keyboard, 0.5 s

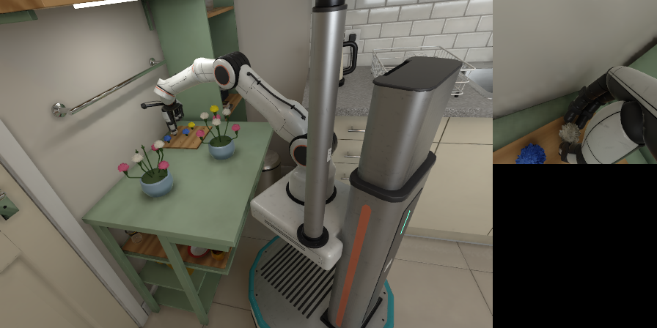R -456 587 1189, -1 100 2, -35 -2 94, 30, tips 21 38 176, 34 89 178, 9 90 177, -14 57 90, -30 56 81. Base. Camera 633, -6 58 81, 99 11 0

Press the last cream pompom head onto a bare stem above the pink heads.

> r1 x15 thumb 0 3 0 index 1 -1 0 middle 0 -1 0 ring 0 1 -8 little 0 2 -6
